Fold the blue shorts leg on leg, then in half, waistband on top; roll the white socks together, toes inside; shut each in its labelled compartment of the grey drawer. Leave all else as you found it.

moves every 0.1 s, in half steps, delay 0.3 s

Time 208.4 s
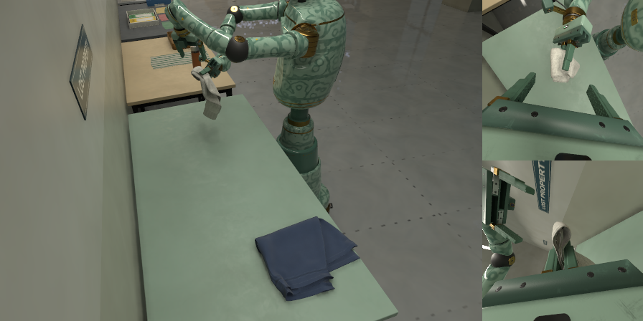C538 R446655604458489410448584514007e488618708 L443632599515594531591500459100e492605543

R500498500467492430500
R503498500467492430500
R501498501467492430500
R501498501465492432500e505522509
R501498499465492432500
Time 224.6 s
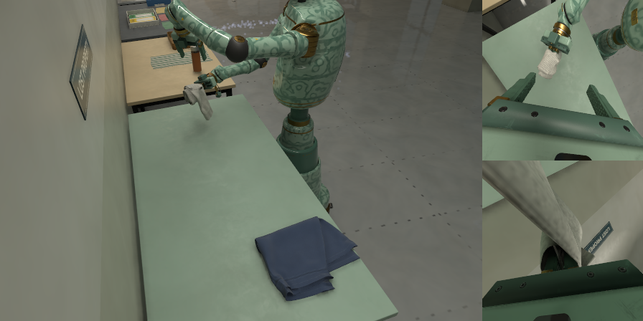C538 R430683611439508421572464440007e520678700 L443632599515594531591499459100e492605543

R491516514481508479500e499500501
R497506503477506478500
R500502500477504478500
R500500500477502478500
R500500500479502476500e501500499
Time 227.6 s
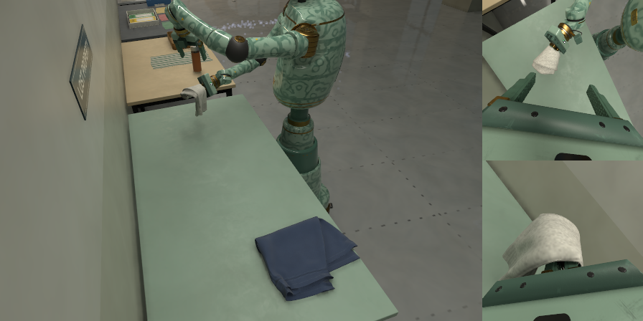C538 R431684615425508435460416536007e519677706 L443632599515594531591499459100e492605543

R544454501477506478500e533520486
R548456502477506478500
R552458504479506476500e536518483
R554458506477504475500e538518479
R555460510477502475500e538518479
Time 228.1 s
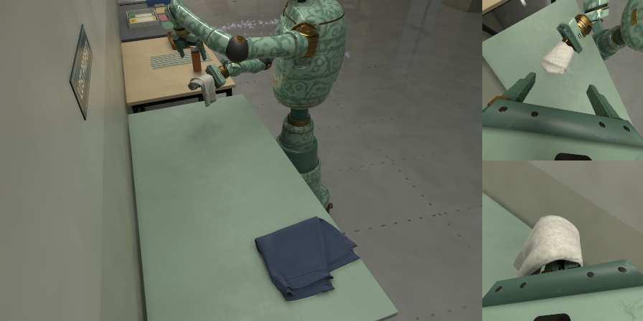C538 R442671614422511439447436556007e527683703 L443632599515594531591499459100e492605543

R559462512480500475500e544518474
R560462513480500475500e542514475
R563464513480500475500e542512475
R564466515483498475500e544510471
R561470517484498477500
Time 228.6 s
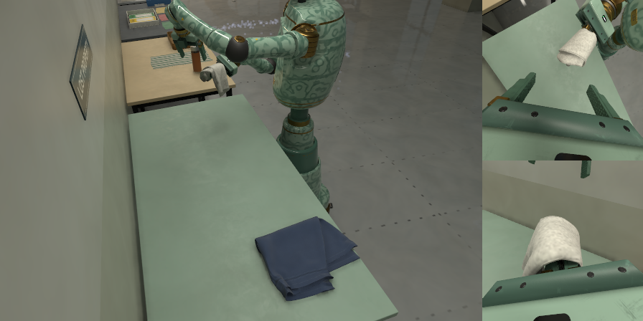C538 R457660616424518438437463568007e538688698 L443632599515594531591499459100e492605543

R539482511489498485500
hold
R500498500
hold
hold
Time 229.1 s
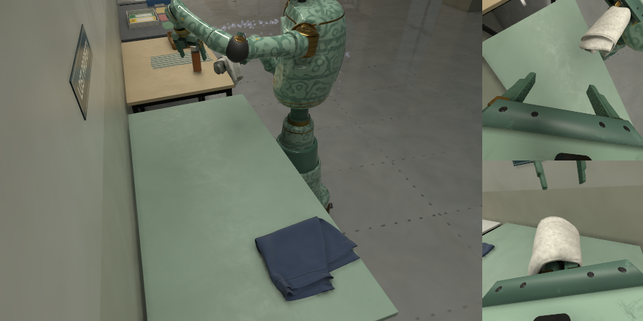C538 R473652620428523434431487571007e548690693 L443632599515594531591499459100e492605543

hold
hold
R500500500499500499500
hold
hold
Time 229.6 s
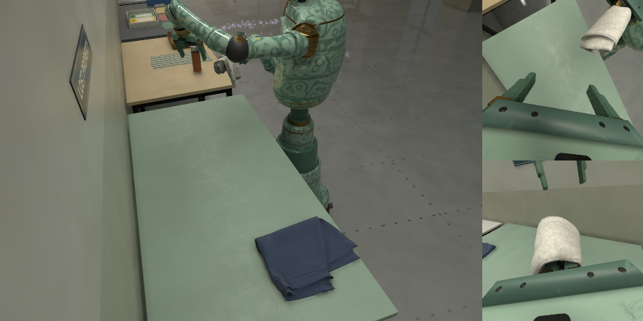C538 R473652620429523434430487570007e548690693 L443632599515594531591500459100e492605543

hold
hold
R500498500
hold
hold
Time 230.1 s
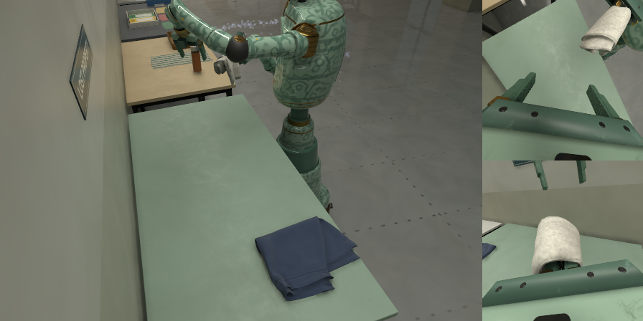C538 R473652620429524434430488571007e548690693 L443632599515594531591500459100e492605543

hold
hold
hold
hold
hold
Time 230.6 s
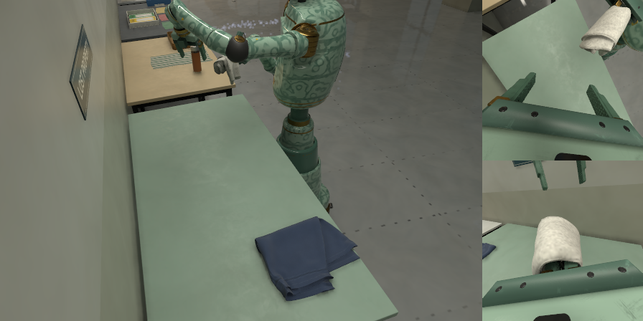C538 R473652620429524434430488571007e548690693 L443632599515594531591500459100e492605543

hold
hold
hold
hold
hold
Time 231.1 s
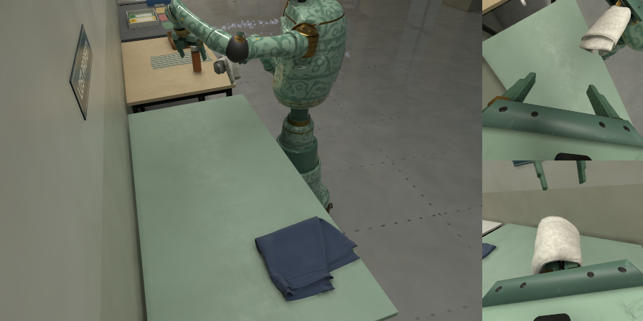C538 R473652620429524434430488571007e548690693 L443632599515594531591500459100e492605543

hold
hold
hold
hold
hold
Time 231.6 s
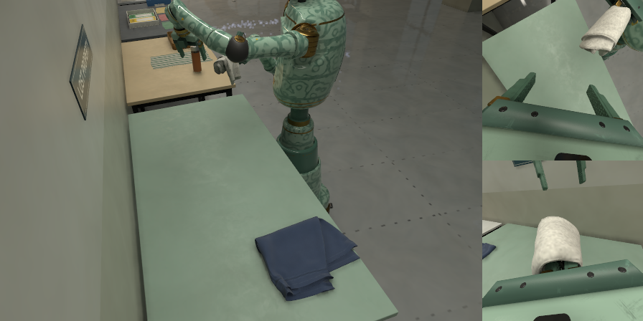C538 R473652620429524434430488571007e548690693 L443632599515594531591500459100e492605543

L512506508497506503500
L525512513493512504500
L529516514493514504500
L529516517494514505503
L530518519493514507500
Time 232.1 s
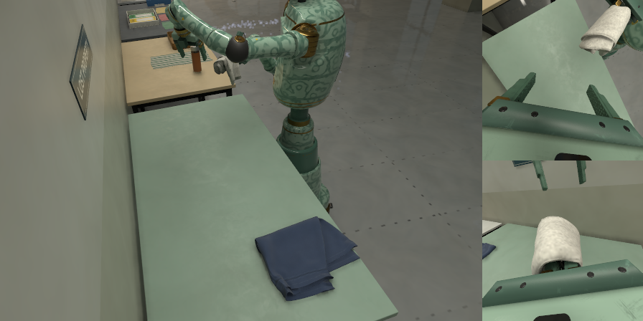C538 R473652619429524434430488571007e548690693 L444633599514594530590500457100e492605543

L533518519491516505500
L534518520493516504500
L533518519493516507500
L533518519493516507500
L532518517493516504500
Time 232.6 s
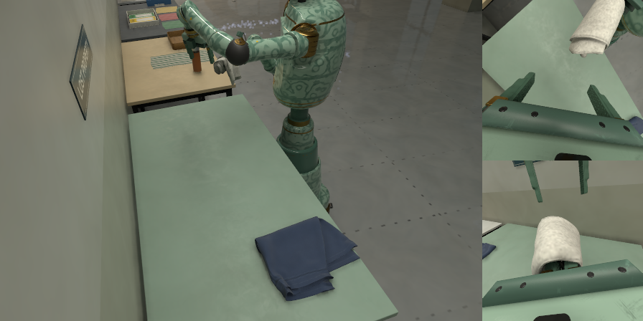C538 R473652619429524434430488571007e548690693 L452638604513597521583501445103e493607542

L532518517493514504500
L530516519491514505503
L529516517493514504500
L525514513496512504500
L515508508497508503500
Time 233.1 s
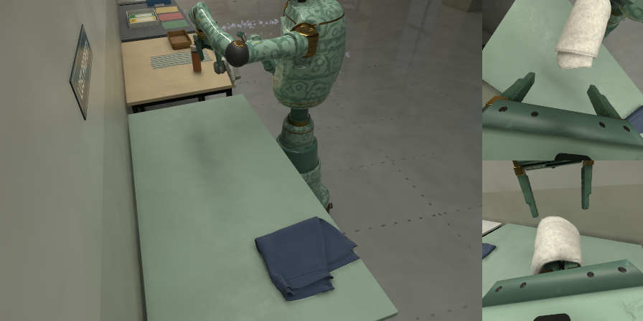C538 R473652620429524434430488571007e548690693 L461643609510599512574501433103e492609542

hold
hold
hold
hold
hold
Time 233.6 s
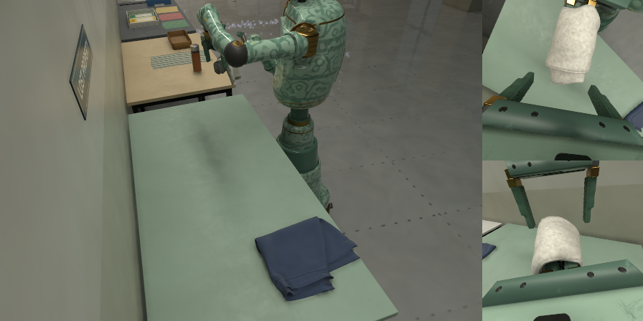C538 R473652620429524434430488571007e548690693 L466646612508599507568500427106e491610544

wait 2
L504498502
L510496502
L511496501
L511496501
L511496503
L511496503
L511498503500498500504
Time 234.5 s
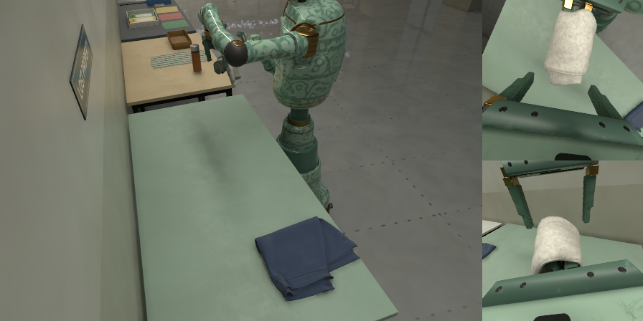C538 R473652620429524434430488571007e548690693 L467646612508599507568500427106e492609543

L511498503
L511498503
L511500503
L512500505
L512500505
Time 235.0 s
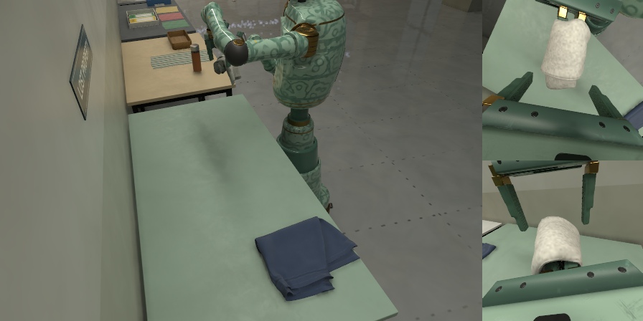C538 R473652620429524434430488571007e548690693 L470645613507599507569500427110e492608543

L511500503
L510502505
L510504505
L511504506
L508504506
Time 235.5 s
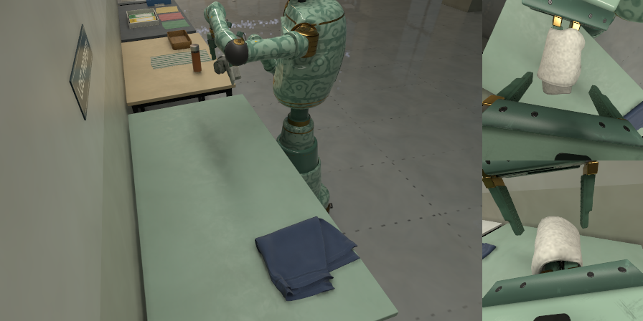C538 R473652620429524434430488571007e548690693 L473645614507599507569500427110e492608543

L508504506
L510504505
L510506505
L508506506
L507506507
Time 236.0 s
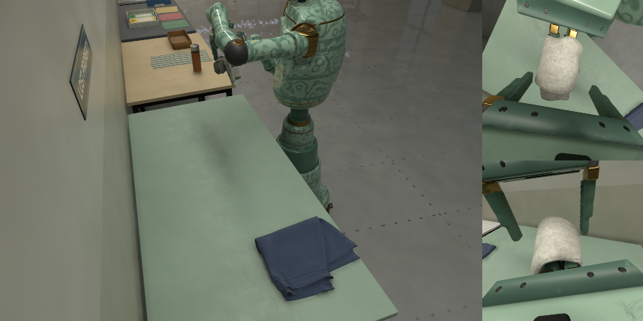C538 R473652620429524434430488571007e548690693 L476646616507599507569500427110e492608543

L507506507
L507508507
L505508506
L505506506
L507506507
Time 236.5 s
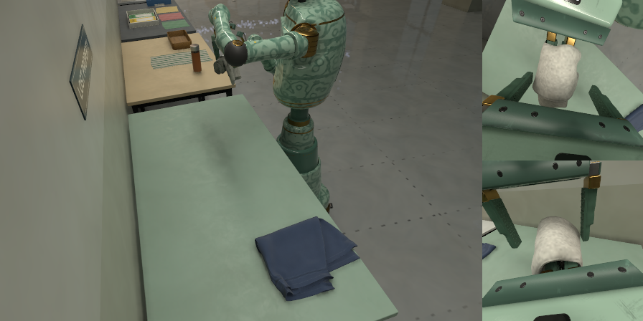C538 R473652620429524434430488571007e548690693 L478648617507599507569500427110e491609544

L507506507e497514503
L505508506
L504508504
L503508506
L504508507
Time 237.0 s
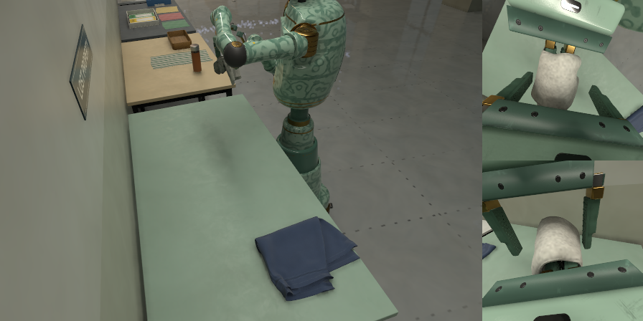C538 R473652620429524434430488571007e548690693 L479650619507599507569500427110e490611545

L504508507
L505508506
L504508504
L504508504
L504504504
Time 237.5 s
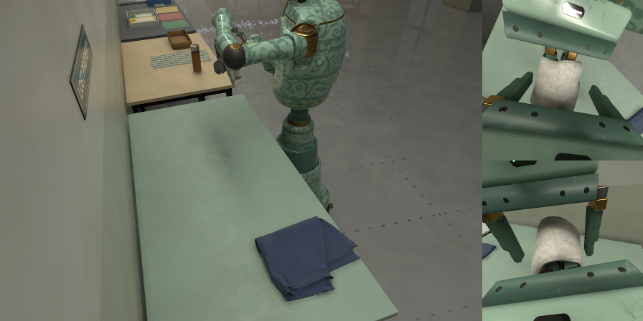C538 R473652620429523434430488571007e547690693 L480653621507599507569500427110e490613547

hold
L500500500
hold
hold
hold
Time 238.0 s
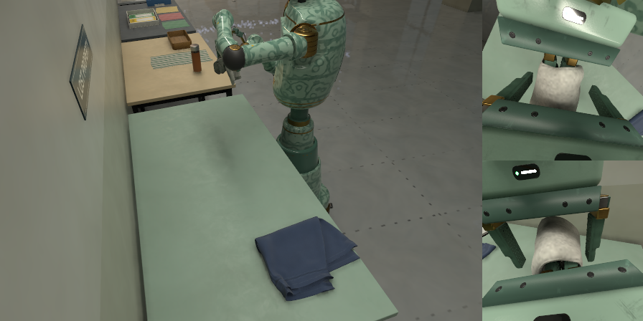C538 R473652620429524434430488571007e547690693 L481655622507599507569500427110e489614547

L499498501500500500497
L498498504500500500496
L497500506500500500497
L496500504
L496500504500500500497
L497498506
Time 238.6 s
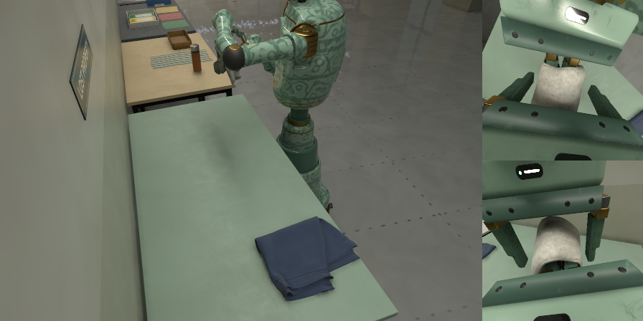C538 R473652620429524434430488571007e547690693 L480655622507599507569500427104e489615548

L497498506500500500497
L497500506
L498500504500500500497
L497500503
L499498501500500500497
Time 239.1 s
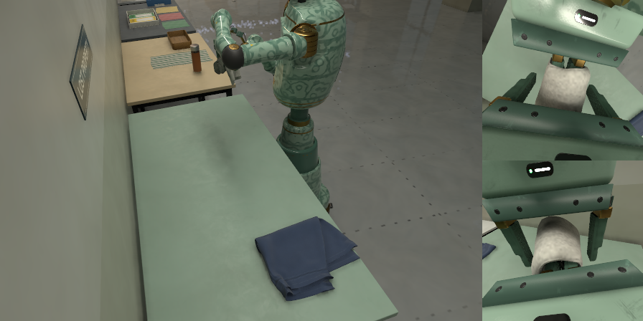C538 R473652620429524434430488571007e547690693 L479655624508599507569500427098e489614549

hold
L501500501500500500497
hold
L500500500500500500497
hold
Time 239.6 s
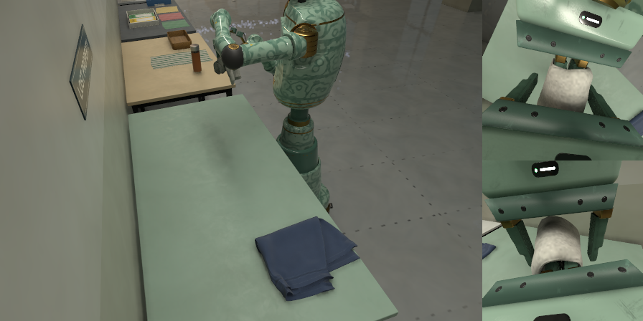C538 R473652620429524434430488571007e547690693 L478655624508599507569500427092e488614550

L500498500500500500497
hold
L500500500501500501497
hold
L503498500500500500497
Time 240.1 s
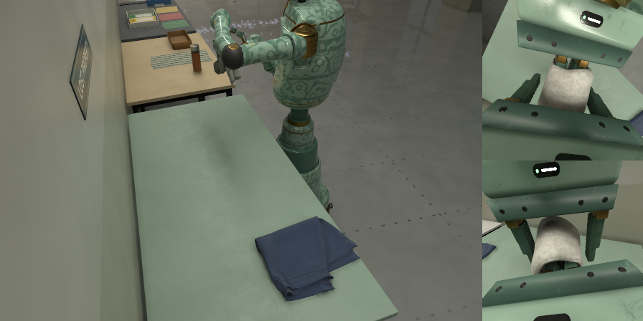C538 R473652620429524434430488571007e547690693 L478655624508599507569500427083e488615550

L503498500
L500500500500500500497
L500500500
L500498500500500500497
hold
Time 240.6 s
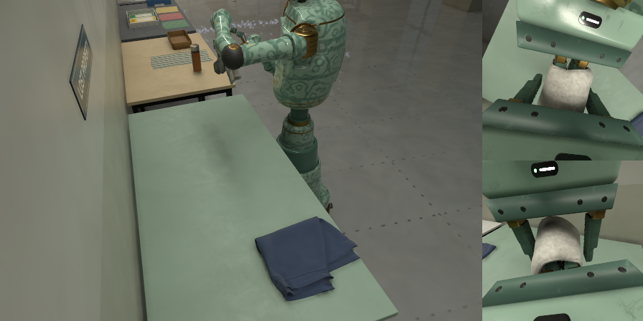C538 R473652620429524434430488571007e547690693 L478655624508599507568500427074e488615550

L501500501500500500497
hold
L501500499500500500497
hold
L500498500500500500497
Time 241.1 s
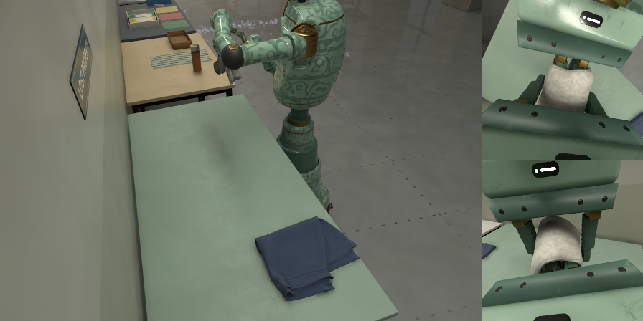C538 R473652620429524434430488571007e547690693 L478655624508599507569500427068e488615550

hold
L501500501500500500497
hold
L501500499500500500497
hold
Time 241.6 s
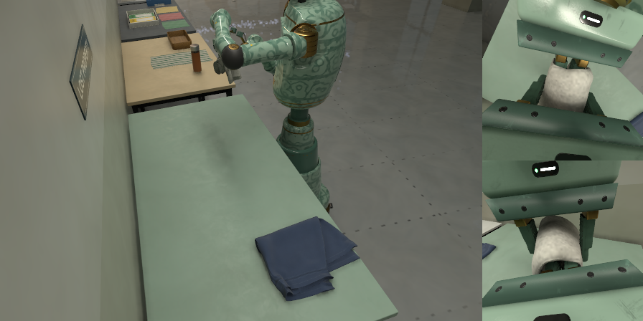C538 R473652620429524434430488571007e547690693 L478655624508599507569500427059e488615550

L500498500500500500497
hold
L503500500500500500497
L503500500
L501500499500500500497
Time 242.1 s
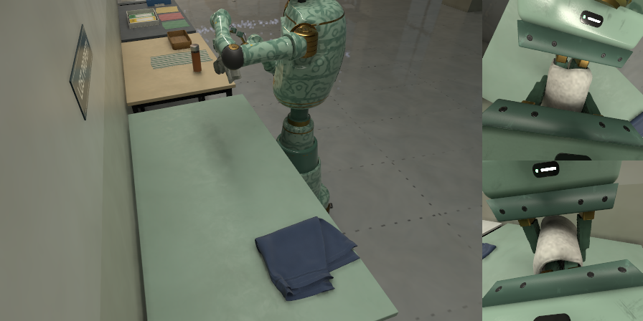C538 R473652619429524434430488571007e547690693 L478655624508599507569500427053e488615550

hold
L501500499499500499497
hold
hold
hold
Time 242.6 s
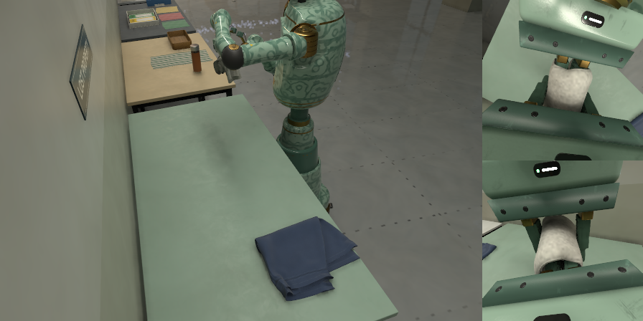C538 R473652619429524433430488570007e548690693 L478655624508599508569500427047e488615550

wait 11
R500498503501500501505
hold
hold
hold
hold
L501500499499500499508
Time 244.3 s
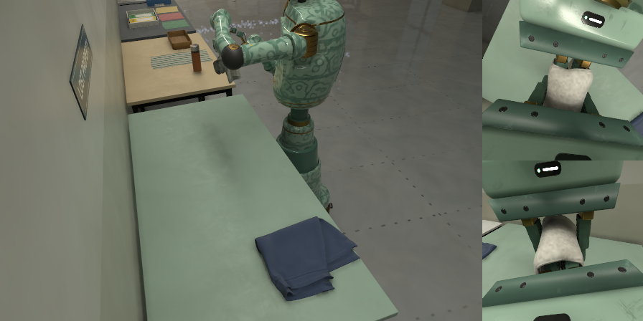C538 R473652619429524433430488570009e547690693 L478655624508599508569500427049e488615550

hold
L503500497499502501508
L501500499
L497500497499500499500
L495502494
L493502493
L493502490
L493502490
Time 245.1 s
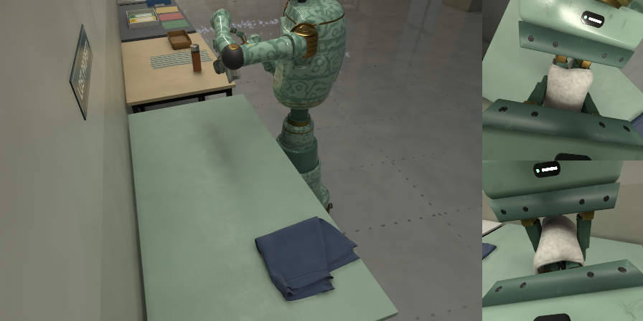C538 R473652619429524433430488570010e547690693 L478655624507599508568501427050e488615550

R504498504 L492502491
L492504491
L492504491
L492502491
L492502491
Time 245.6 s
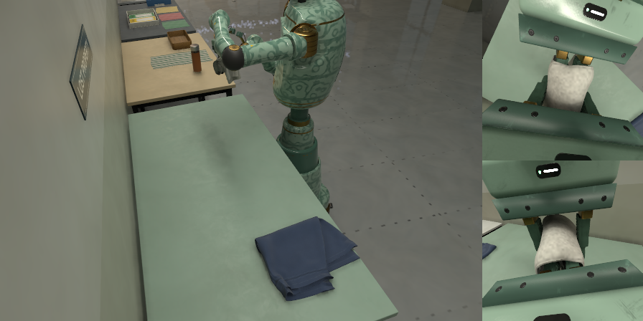C538 R473652619429524433430488570010e547690693 L477655623508599508568501427050e489615549

L492502491
R504498504499502501500 L492502491
L493502490
R503498503 L495502491499500501508
L493502493
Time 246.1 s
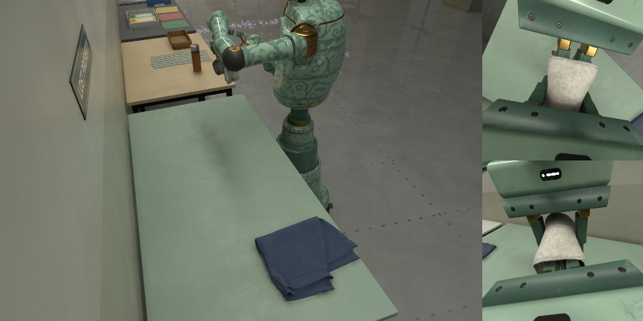C538 R473652619429524433430488570011e547690693 L475656621508599508568500427049e489616548

L493502493500500500508
L492502491
L493502490
L495502491497498500508
L495502494
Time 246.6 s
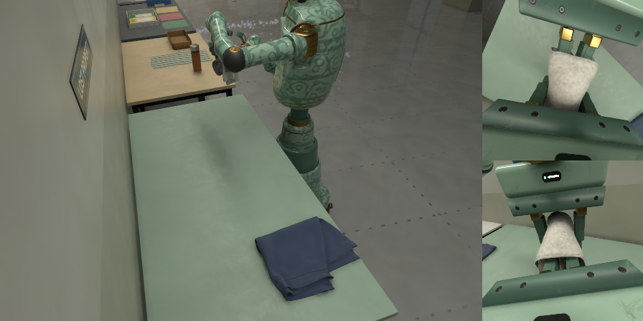C538 R473652619429523433430489571011e548690692 L473656620508599508568500427047e490617547

L496502496
L499502496500500500508
hold
L500500497
hold
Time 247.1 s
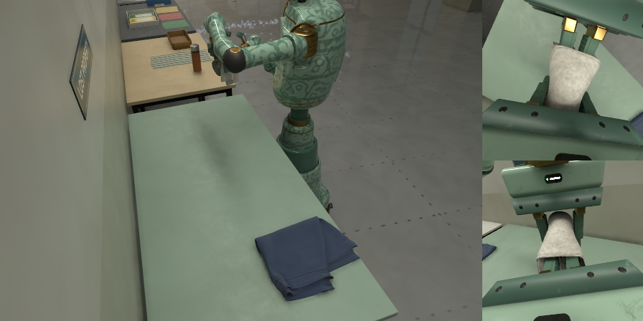C538 R473652619429523433430489571011e548690693 L472657619508599507569500427045e490617547

hold
hold
hold
hold
hold
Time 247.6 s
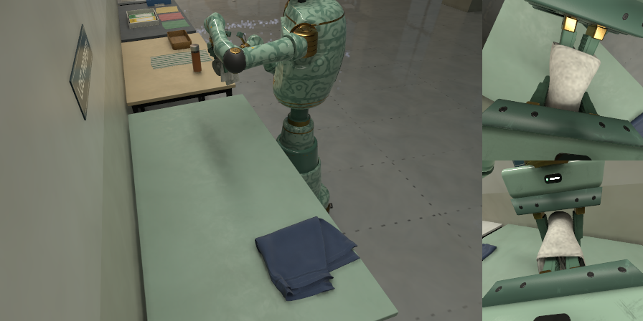C538 R473652619429523433430489571011e548690692 L472657619508599508569500427045e490617546

hold
hold
L499500499499500501505
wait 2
L499500499499500499505
hold
L499500496499500501505
hold
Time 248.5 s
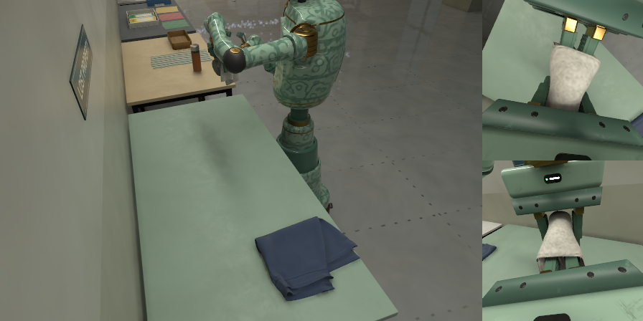C538 R473652619429523434430489571010e548690693 L472657619508599508568501427043e490617547

L500502497497500500505
hold
R501496504501500501500 L499500499
hold
hold
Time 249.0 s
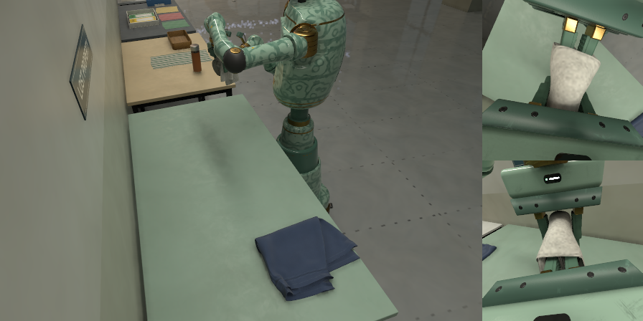C538 R473652619429523434430489571009e548690692 L472657619508599508568500427041e490617547

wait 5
L500502497500500500508
hold
hold
L497500497497500500508
hold
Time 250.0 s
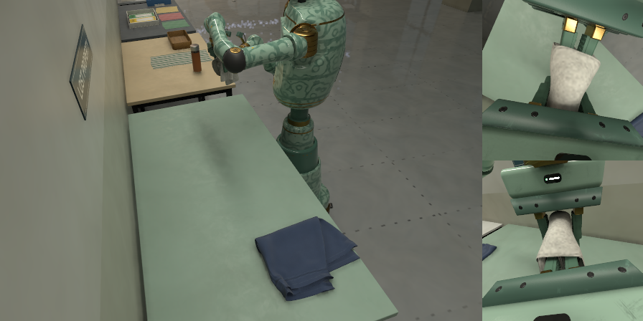C538 R473652619429523433430489571009e548690693 L472657619508599508568501427042e490617546

L496502496
hold
L496502493
L496502493
L493502493
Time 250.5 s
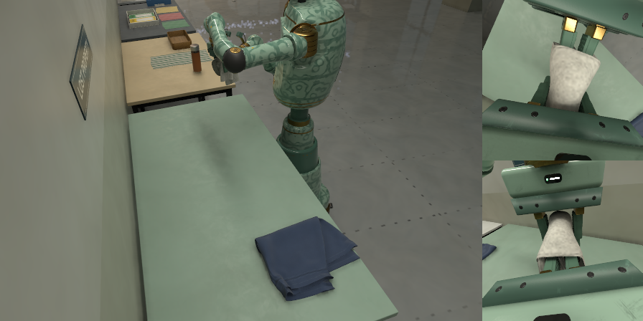C538 R473652619429523433430489571010e548690693 L472657619508599508568500427043e490617547

L493502493
hold
L499502496500500500508
L499502496
L497500497500500500508
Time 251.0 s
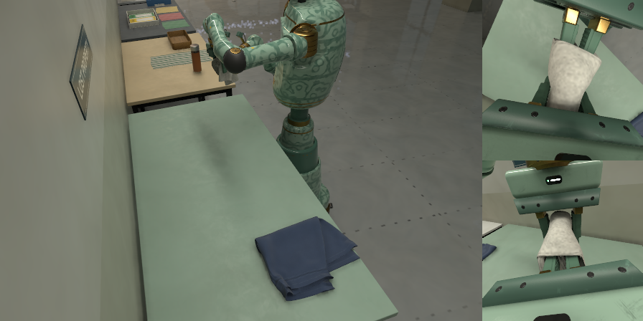C538 R473652619429523433430488571012e548690693 L470657618508599507568500427041e490617546

L499500499500500500508
L500500500500500500508
L500500500500500500508
L500500500500500500508
L500500500500500500508
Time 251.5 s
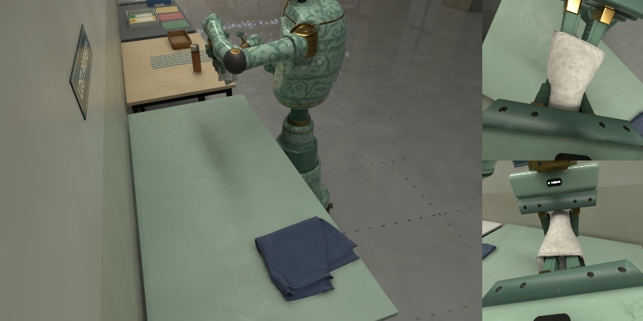C538 R473652620429523434430488571012e548690693 L470657617508599507568500427037e490617546

L501498499500500500508
L503498500500500500508
L501500501500500500508
L500500500500500500508
L500500500500500500508
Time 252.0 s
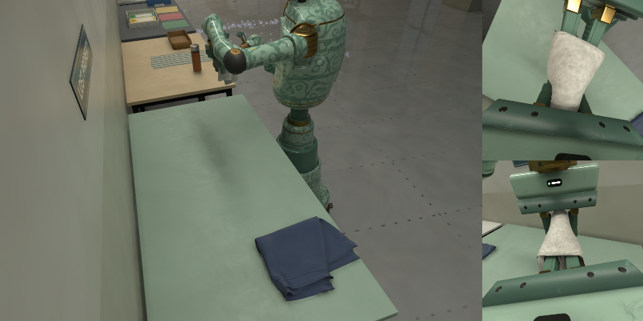C538 R473652620429523434430488571012e548690693 L469658617508599507568500427032e490617546

L500500500500500500508
L503500500500500500508
L503498500500500500508
L500498500500500500508
L500500500500500500508
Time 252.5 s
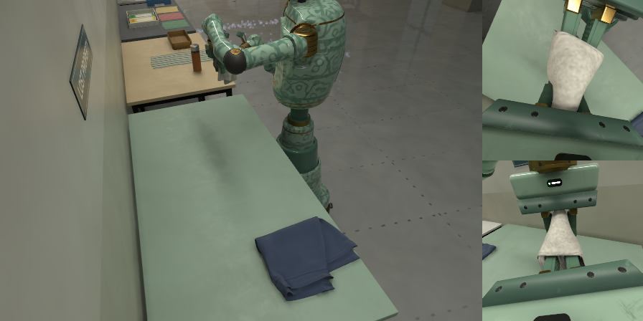C538 R473652620429523434430488571012e548690693 L469658617508599507568500427028e490618546

L501500499500500500508
L501500499500500500508
L501498501499500501508
hold
L501500499500500500508
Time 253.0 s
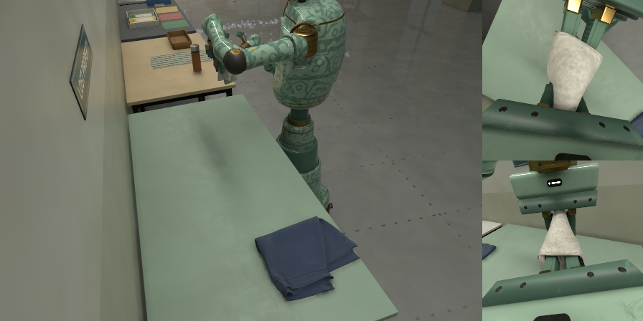C538 R473652619429523434430488571012e548690693 L470657617508599508568500427025e491618545

L501500499
L501500499500500500508
hold
L501500501500500500508
hold
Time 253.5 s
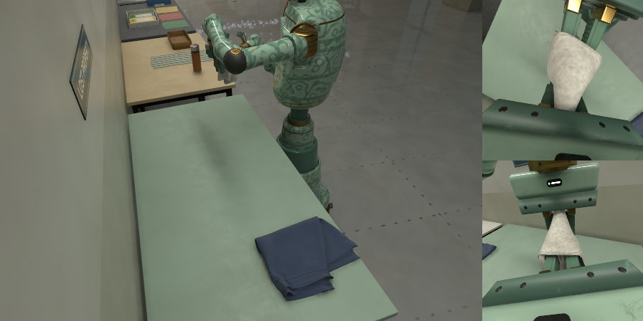C538 R473652620429523433430488570012e548690693 L470657617507599507568500427022e490617545

L501498499500500500504
hold
L501500499499500499504
hold
L503500500500502500504
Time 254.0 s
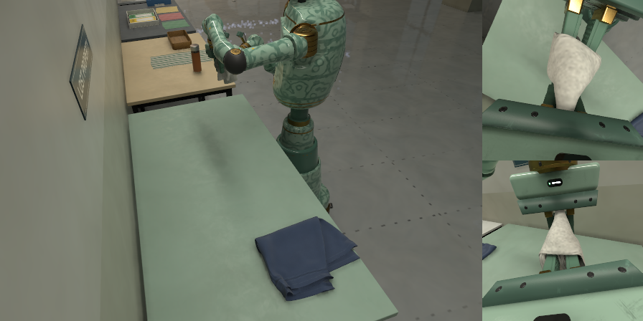C538 R473652619429523433430488570012e548690693 L469657617507599507569500427017e490617546

hold
hold
hold
hold
hold
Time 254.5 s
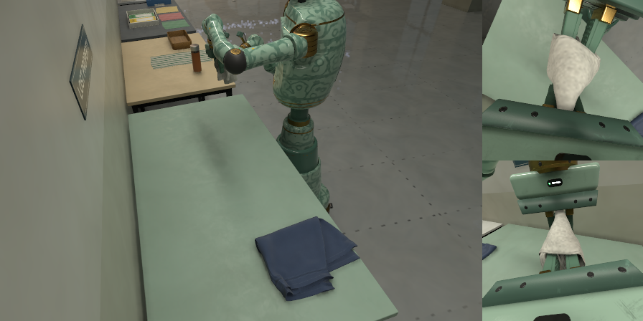C538 R473652619429523433430488570011e548690693 L470657617507599507568500427015e490617546

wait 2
L499500499
L497500497
L496502496500500500504
L493502493
L492502491
L492502491
L493502493499500501504
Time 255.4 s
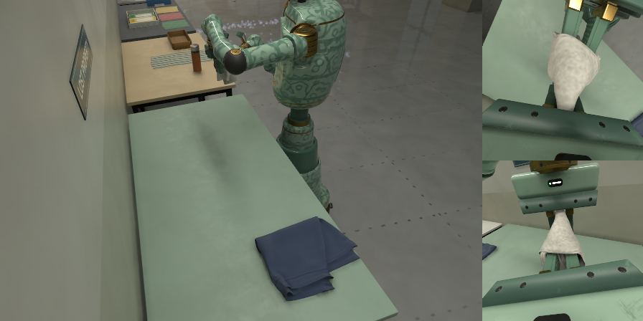C538 R473652619429523433430488570012e548690693 L469658616508599508568500427014e491618545

L493502493
L492502491
L492502491
L490502492
L490502492
